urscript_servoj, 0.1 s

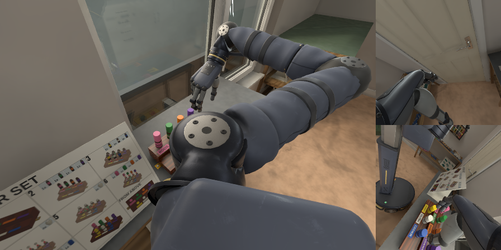R joints 84 141 -82 106 133 -94 -92, 110 -543 256, 0 0 -100, 51 86 0, 67, tips 15 6 124, 23 88 125, 6 88 125, -10 40 66, -22 39 60. L joints 104 66 -53 112 88 -108 43, 440 321 475, 0 0 -100, -100 0 0, 96, tips 15 12 123, 21 -106 124, 4 -106 125, -13 -107 122, -28 -104 102. Torso joints 707. Base. Head -77 46. Camera 68 -77 620, 16 -68 -72, -97 -22 0
servoj([1.4584, 2.4650, -1.4374, 1.8474, 2.3152, -1.6435, -1.6119]) # right
rq_move(78) # right
set_thumb([0.015, 0.006, 0.124]) # right
set_index([0.023, 0.088, 0.125]) # right
set_middle([0.006, 0.088, 0.125]) # right
set_ring([-0.010, 0.040, 0.066]) # right
set_little([-0.022, 0.039, 0.060]) # right
servoj([1.8238, 1.1574, -0.9295, 1.9611, 1.5304, -1.8866, 0.7475]) # left
rq_move(0) # left
set_thumb([0.015, 0.012, 0.123]) # left
set_index([0.021, -0.106, 0.124]) # left
set_middle([0.004, -0.106, 0.125]) # left
set_ring([-0.013, -0.107, 0.122]) # left
set_little([-0.028, -0.104, 0.102]) # left
set_torso([0.707])
set_base([0.000, 0.000, 0.0000])
set_head([-1.3452, 0.8039])

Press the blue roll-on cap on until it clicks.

servoj([1.4603, 2.4719, -1.4395, 1.8586, 2.3178, -1.6409, -1.6074]) # right
rq_move(77) # right
set_index([0.024, 0.088, 0.126]) # right
set_ring([-0.010, 0.040, 0.065]) # right
servoj([1.8224, 1.1589, -0.9294, 1.9615, 1.5305, -1.8848, 0.7469]) # left
set_base([0.000, 0.000, -0.0002])
set_head([-1.3437, 0.8038])
